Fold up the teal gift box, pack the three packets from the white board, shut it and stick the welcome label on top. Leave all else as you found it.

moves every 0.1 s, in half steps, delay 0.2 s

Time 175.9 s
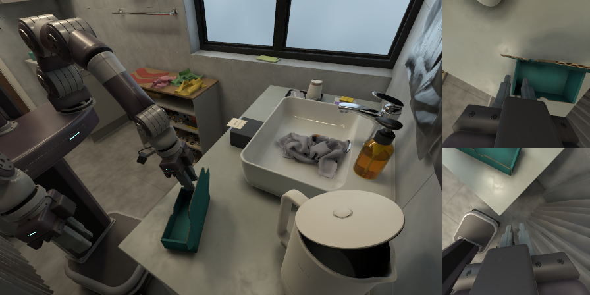C540 R411613305527596497534487407015e366496319 L466627355525597495483500401025e406529390

R381486487527568508503
R382486485527566508500
R390486487525562507503
R426492494515540505500
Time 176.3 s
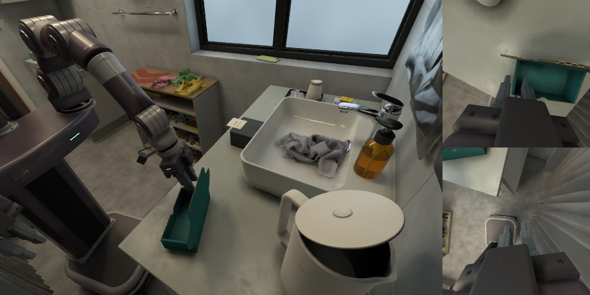C540 R387610301524597503487507401021e350490317 L466627355525597495483500402025e406530390

hold
R494500504501504503500 L499500502
hold
R497500503
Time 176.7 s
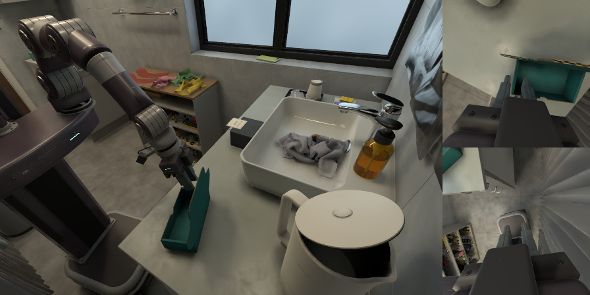C540 R372608299524597508459517410024e341488316 L466627354525597495483500402025e406530390

hold
hold
hold
hold
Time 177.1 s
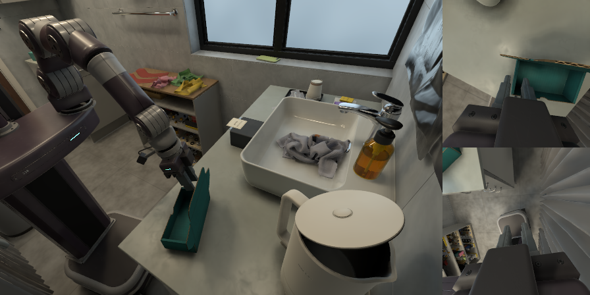C540 R372608299523597508458517411024e341488316 L466627354525597495482500402025e406530390

L499496502
L497496503
hold
hold
hold
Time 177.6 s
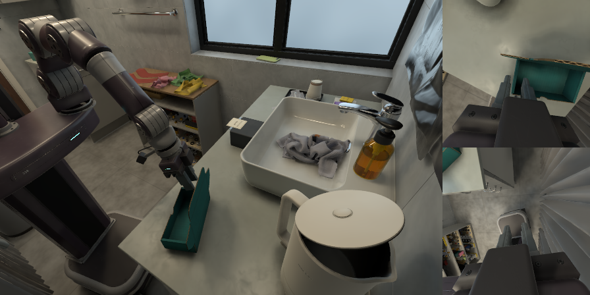C540 R372608299523597508458517411024e341488316 L465627355525597495482500402025e406529390

L498520504
L498542505
L498556505
L498552504
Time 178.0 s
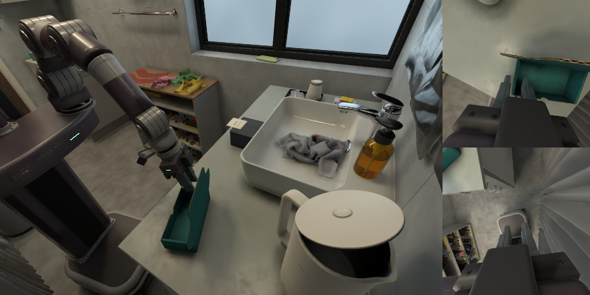C540 R372608299523597508458517411024e341488316 L465630355525597496482500402025e406530390

L498534504
L499510502500500500482
hold
hold
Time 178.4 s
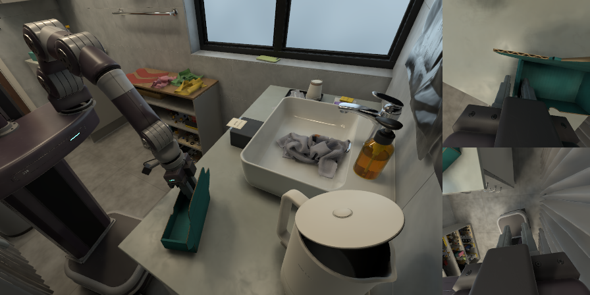C540 R372608299523597508458517411024e341488316 L465639355525597496483500402025e408536388

hold
L502500505498502499500
L514498528501508498497
L527498553501514498500
L534498567500516500500
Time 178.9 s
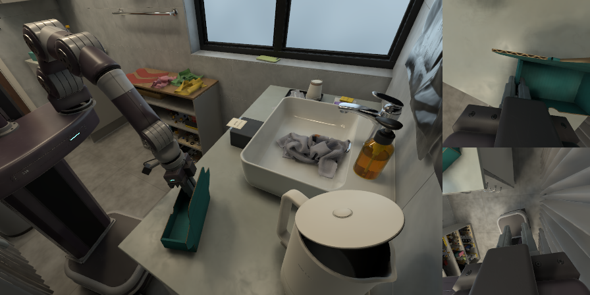C540 R372608299523597508458517411024e341488316 L466639355525597495482500402009e409537388

L537498571500518500500
R499498502 L536498568500518500500
L536498566500518500500
L535498565501518498500
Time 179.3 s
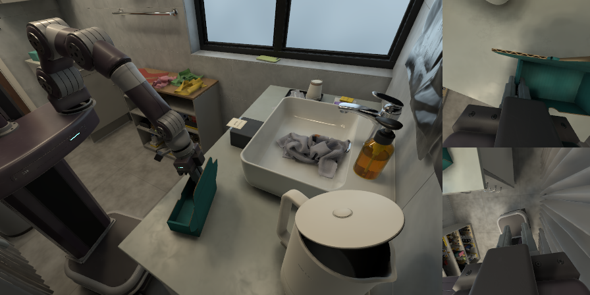C540 R372608299523597508458517411024e341488316 L472639367525597492471500404009e413535396

L534498567501518498500
L534498567501518498500
L535498565500516500500
L535498564502516501500
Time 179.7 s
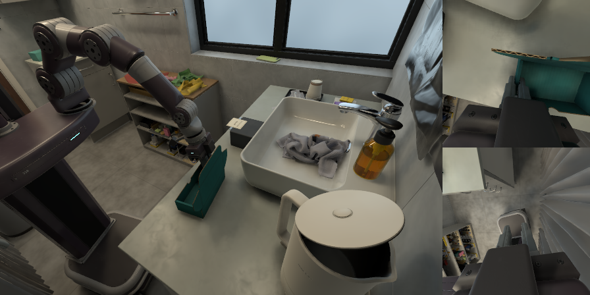C540 R372608299523597508458517411024e341488316 L479639381524597489459500409009e417536404

L534498563503518499500
L533500565501518498500
L533498565501518498500
L534498563501518498500
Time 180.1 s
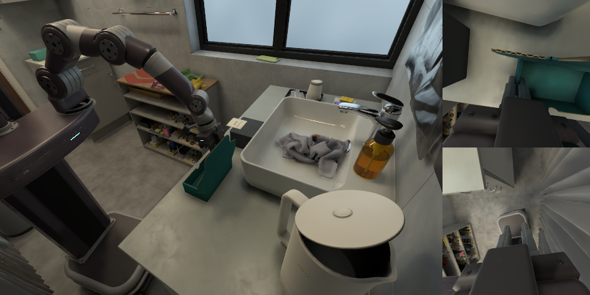C540 R372608299523597508458517411024e341488316 L487639394522597486448500415009e422539413

L532498558501516498500
L518498539500510500500
L506498516500504500517
hold
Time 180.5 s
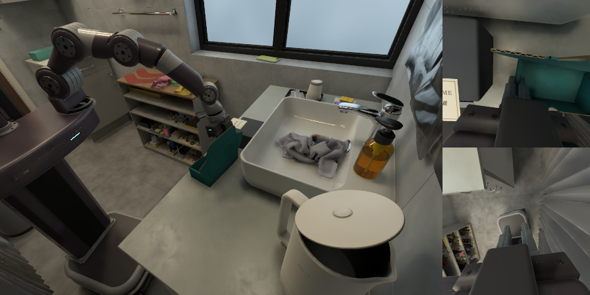C540 R372608299523597508458517411024e341488316 L495639408520596483436500423009e426544422

hold
hold
L497492501
L492462503
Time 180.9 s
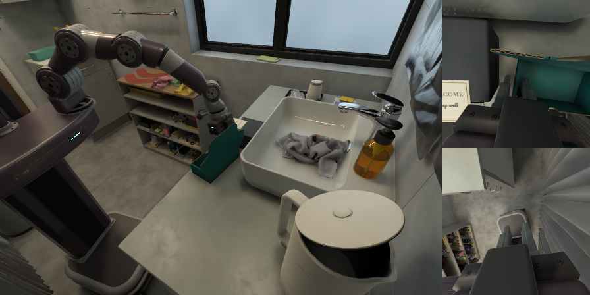C540 R372608299523597508458517411024e341488316 L495639409520597483436499423026e426544422

L483428508501496498500
L473412508499482497500
L463414505498466495508
L449422502496450494500
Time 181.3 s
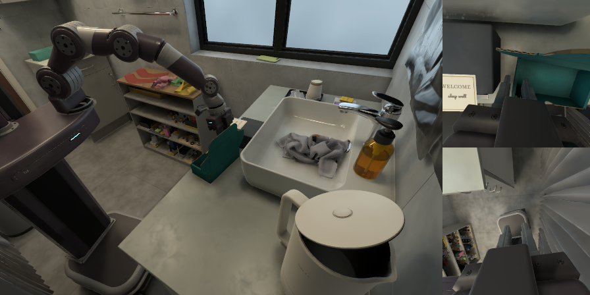C540 R373608299523597508458517411024e341488316 L493629410521596484438500422026e421533422

L438430497497440492527
L433436494495434491500
L436440496495438491520
L458462497495460496500
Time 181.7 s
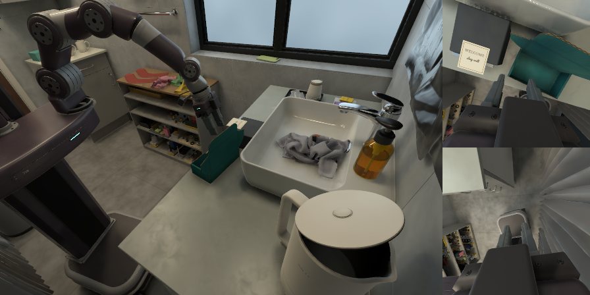C540 R372608299523597508458517411024e341488316 L483614410532594491470501405055e407516420

L483484499498484499500
hold
L500500500
hold
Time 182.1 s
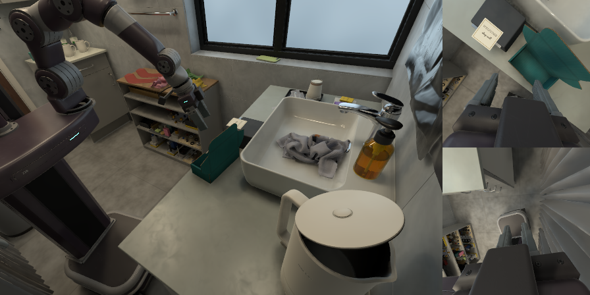C540 R372608299523597508458517411024e341488316 L476607409536593497493500400075e401511419

hold
hold
hold
L497498501
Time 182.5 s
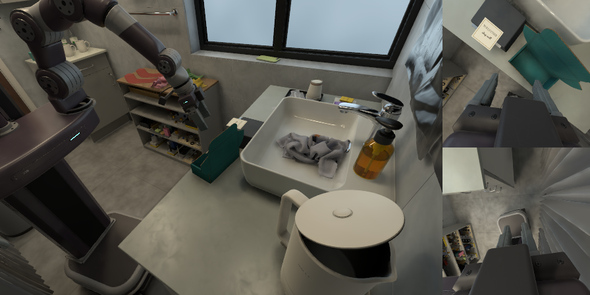C540 R372608299523597508458517411024e341488316 L476608409536593498493500400075e401511419

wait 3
B501501500
B503506499
B505512497
L501500503 B508519496
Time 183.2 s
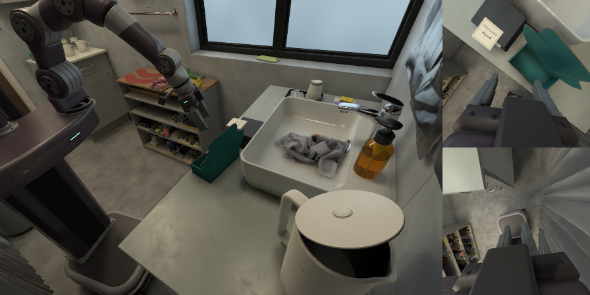C540 R373608299523597508458517411024e342488317 L476608409536593498493500400075e401511419

B511525495
B514532494
B516537492
B519543491
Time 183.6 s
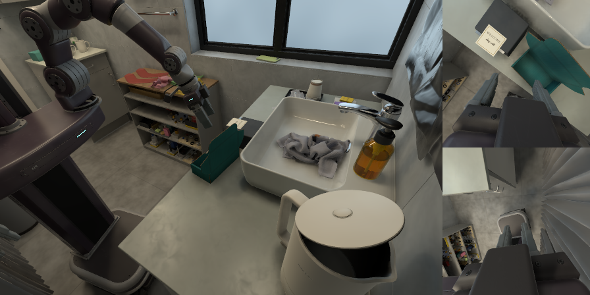C540 R376608304523597508458517411024e346488322 L481607413536593497492500400075e406511424

B521548490
B524553489
B525556488
B527560487
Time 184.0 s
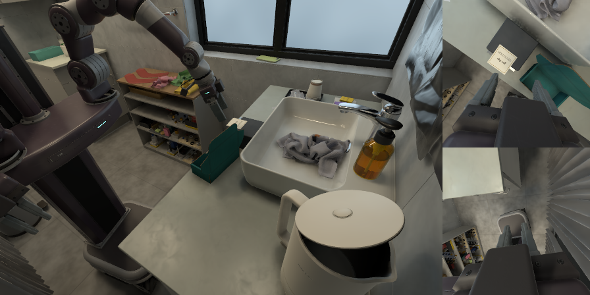C540 R387608317524597507455517412024e357488335 L494607423536593496490500401075e420511436

B528563487
B530565487
B530567486
B531569485
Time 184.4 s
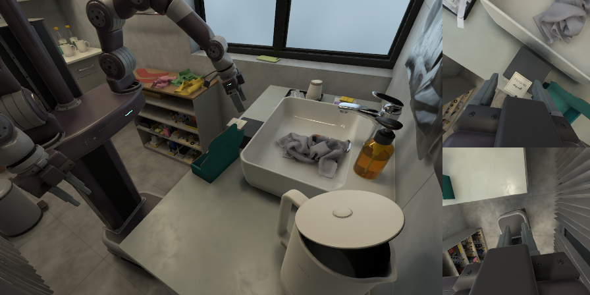C540 R403608334524597506452517414024e373488354 L514607437536593495486500401075e440511452

B531569485
B531569486
B531568486
B530567486
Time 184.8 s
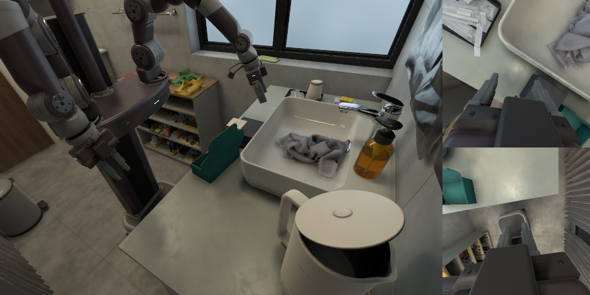C540 R422608354524597505449517416024e394488375 L538608452535593494482500402075e464511470

B529565486
B528563487
B527560488
B525556488
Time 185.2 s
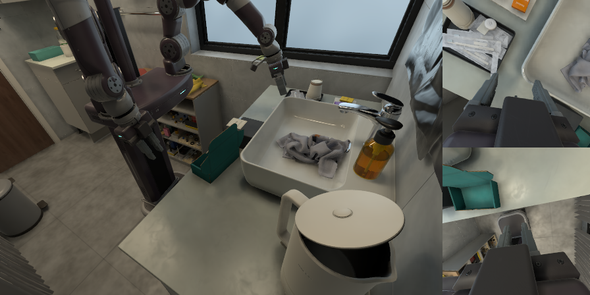C540 R442608373524597504445517418024e414488395 L561608466535593492478500402075e488511487

B523551489
B521546490
B518542492
B516536492
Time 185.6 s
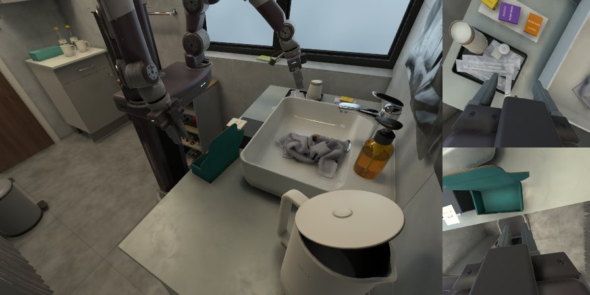C540 R461608389524597503442517420024e436488414 L584608478535593491474500403075e514511502

B513530494
B511524495
B508518496
B505511497
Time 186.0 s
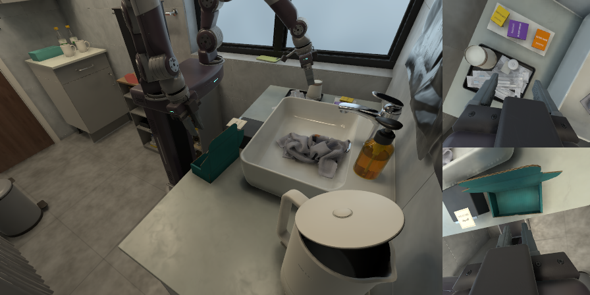C540 R471607398524597503441517421024e444488421 L595608484534593490473500404075e523511508

hold
hold
hold
R490516474502500501500 L533520488
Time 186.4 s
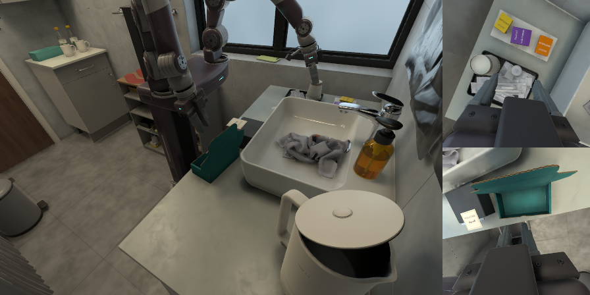C540 R475608401524597502440517422024e448488424 L600608486534593490472500404075e528511511

R483532449503500503500e507530444 L572542481499500497505e533526488
R482542435503500503500 L587556475500500496500
R481542435502500505500 L588554473500500496505
R475538437502500505500 L587550475498500495500
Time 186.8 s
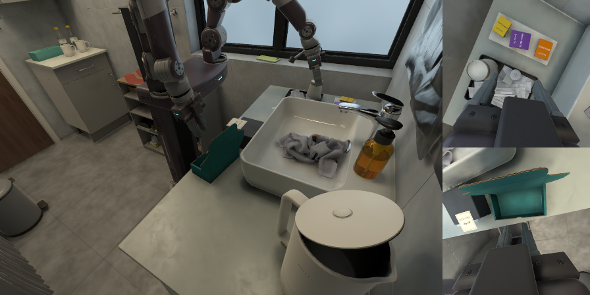C540 R473611395524597504440518422024e449491418 L606611483535593489472500404080e534516509

R475538439 L582550477498500495505
R475540439501502503500 L572544479498498495500
R478538440502502505500 L560536483498500495504
R486524461 L534520491
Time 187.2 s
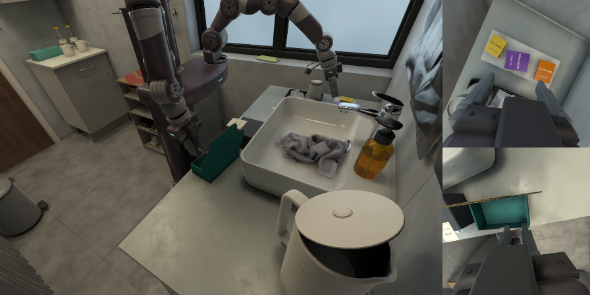C540 R469620382521598506439518423024e449499404 L624623478537592489472500404090e548532504

R493508486
hold
hold
hold
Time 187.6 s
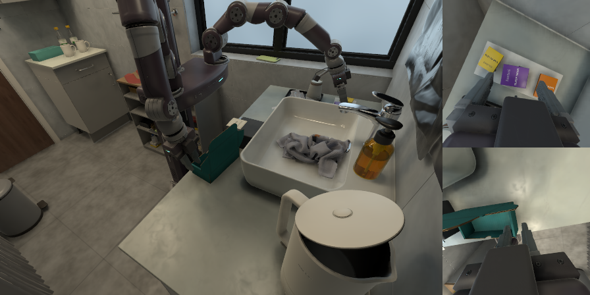C540 R466625374519598507438518423024e448504396 L632628475539592489472500404094e553540503

hold
L500498500
hold
hold
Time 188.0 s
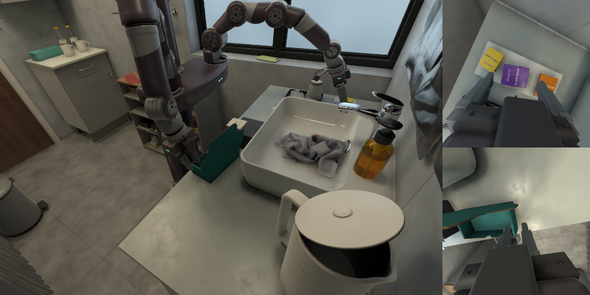C540 R466625374519598507438517423024e448504396 L632628475539591489472500404094e553541503

R498496504
hold
R499498502
hold
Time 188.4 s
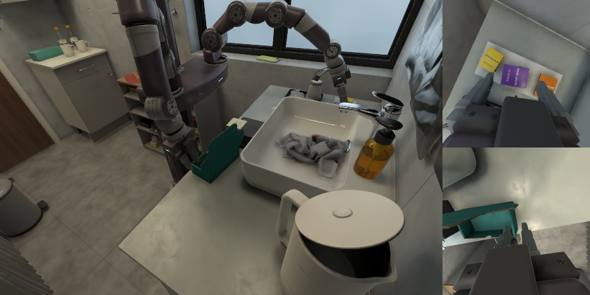C540 R466625374519598507438517423024e448504396 L632628475539591489472500404094e553541503

hold
L506524501
L513548499500498500497
L511558500
L504550500501500498497
L500528500
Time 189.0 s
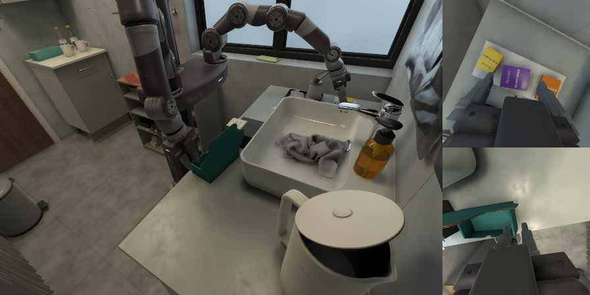C540 R466625374519598507438517423024e448504396 L634635475539592489472500404091e555548502

L497508501498500499497
hold
L499498502500500500497
hold
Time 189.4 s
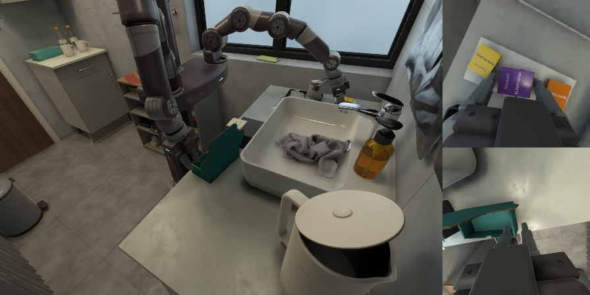C540 R466625374519598507438517423024e448504396 L634640475539591489472500404085e556551502

L499498502500500500497
hold
L497498501500500500497
hold
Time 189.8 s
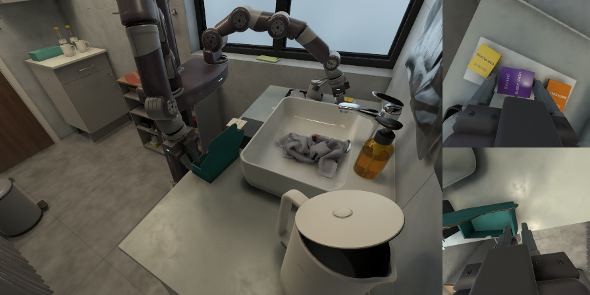C540 R466625374519598507438517423024e448504396 L634640475539591489472500404079e556551502

L499498502500500500497
hold
L499498502500500500497
hold
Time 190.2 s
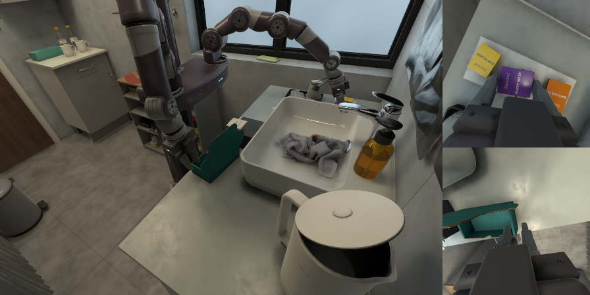C540 R466625374519598507438517423024e448504396 L634640475539591489472500404073e556551502

L497498501500500500497
hold
L493490501
L471454496
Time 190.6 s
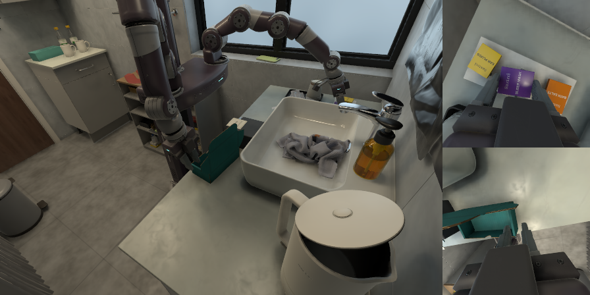C540 R466625374519598507438517423024e448504396 L634640475539591489472500404069e556551502

L442414492
L416398487500502500500
L399404486501504503500
L392410483502508505500
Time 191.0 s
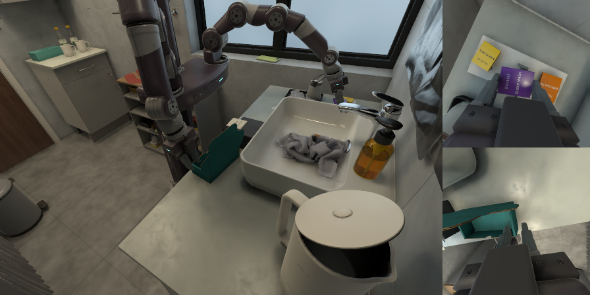C540 R466625374519598507438517423024e448504396 L629632474539591489472500404069e552540502

L392416483502508505500
L386428476504508506500
L380442465503510508500
L377464452501510507500
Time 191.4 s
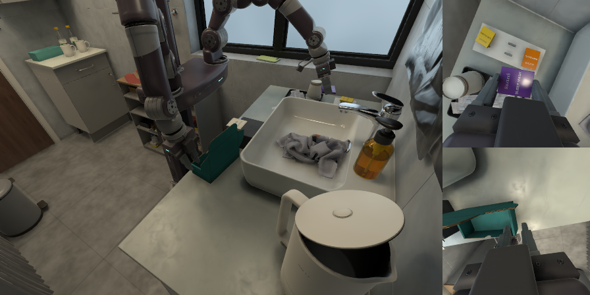C540 R466625374519598507438517423024e449504396 L605611470538592488468501405069e531515503

L375484445501508507500
L373496440503508508500
L374500438503510508500
L373500436501510507500
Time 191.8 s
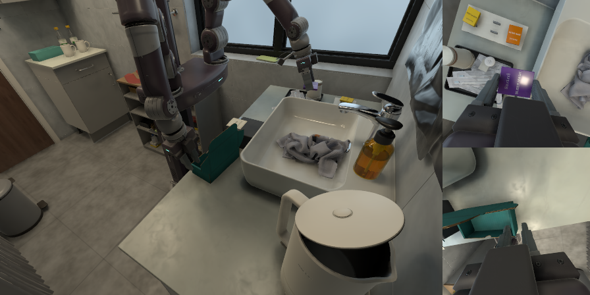C540 R466625374519598507438517423024e449504396 L583604461534593487462501407069e519508502

L372500437501510507500
L372500437502510505500
L374500438502510505500
L374500438501510507500
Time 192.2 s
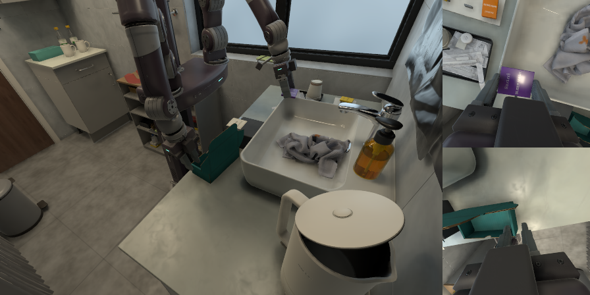C540 R466625374519598507438517423024e449504396 L554604446530595487456502410069e505505497

L374500438501510507500
L375498436501510507500
L374498438501510507500
L372500437501510507500
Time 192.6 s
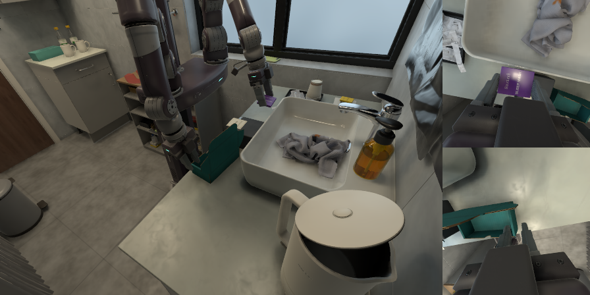C540 R466625374519598507438517423024e449504396 L529604433527596487450502414069e496506491

L375504436501510507500
L382516431499510506500
L393536425499510506500
L415564421501510507500
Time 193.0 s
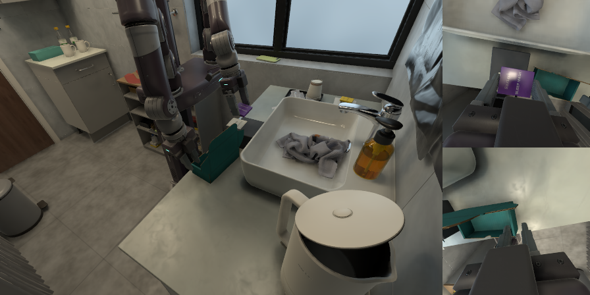C540 R466625374519598507438517423024e449504396 L507605421523596487445502417069e489509485

L437584420501510507500
L453586427500508504500
L465572441498506504500
L480542467498504504500
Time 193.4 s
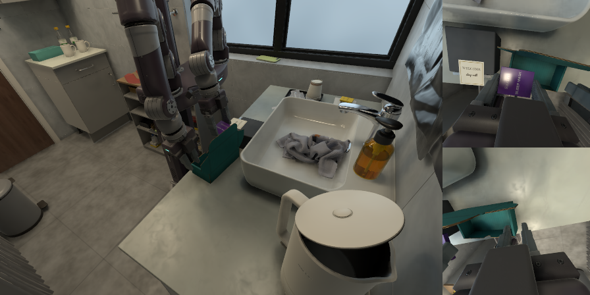C540 R466625374519598507438517423024e449504396 L489617405519597488440502420069e482521470

L491514490
hold
hold
hold
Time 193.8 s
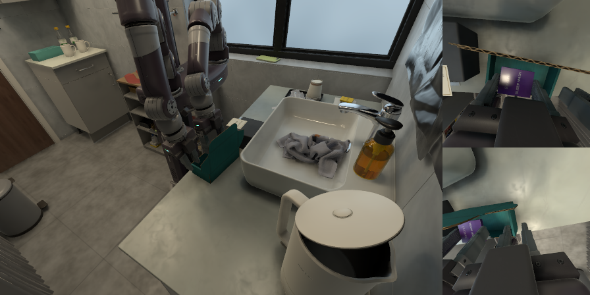C540 R466625374519598507438517423024e449504396 L484627397517598488437501422069e480532462

hold
hold
L501498503
hold
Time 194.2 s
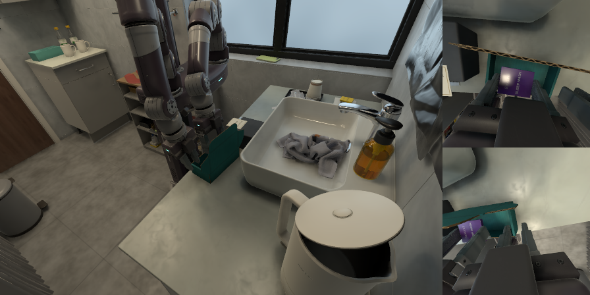C540 R466625374519598507438517423024e449504396 L484627397516598487437500422069e480532462

hold
hold
L504520500
L509542495
L511554496500502500500
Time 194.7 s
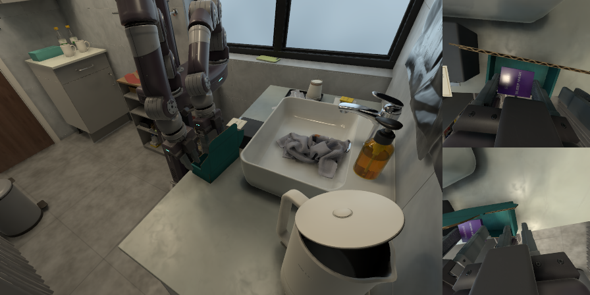C540 R466625374519598507438517423024e449504396 L484627397516598487437500422069e480532462

L511550496
L507544499
L504534500
L502518501
